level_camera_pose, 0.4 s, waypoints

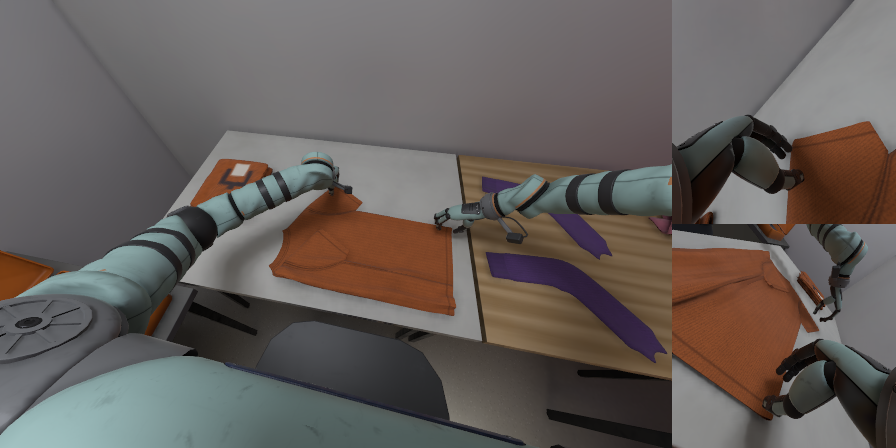R 305 545 331, 0 100 5, -94 -2 35, 30, tips 13 18 104, 18 61 105, 4 61 105. L -20 546 489, 1 100 5, -19 5 -98, 26, tips 13 -20 104, 18 -58 105, 4 -59 105. Base. Head 12 52. Camera 1388, -2 84 54, 100 2 0
R576636333500600505406498535030t500500500i500500500m500500500 L495637372501600505481505402026t500500500i500500500m500500500 B500500500 E500500

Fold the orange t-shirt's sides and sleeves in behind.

R577640337500600501404500526031m501500499 L497639377500600502481501402026 E501499
